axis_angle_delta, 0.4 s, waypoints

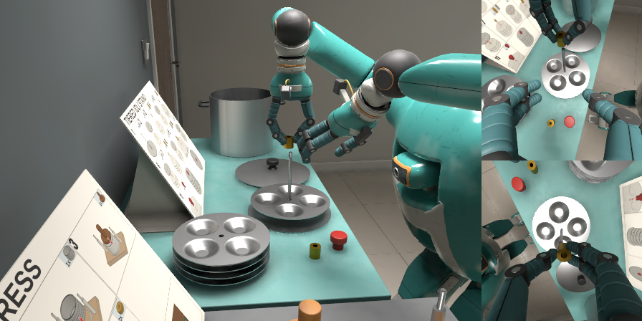R 431 -66 1071, -2 -1 -100, 91 -42 -1, 11, tips 0 -13 145, 12 14 147, -12 15 146. L 404 58 1075, 19 -64 -74, -98 -17 -11, 63, tips 0 41 145, 12 -40 147, -12 -39 146. Base. Camera 726 766 1356, -20 -91 -36, -98 22 -2

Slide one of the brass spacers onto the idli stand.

right position: -0.4 0.5 -0.4; gripper: 0.0; thumb: 0.0 0.8 -0.3; index: 0.0 -0.8 -0.3; middle: 0.0 -0.6 -0.2
left position: 0.0 0.0 0.0; gripper: 6.4; thumb: 0.0 0.0 0.0; index: 0.0 0.0 0.0; middle: 0.0 0.0 0.0
base: 0.0 0.0 0.0
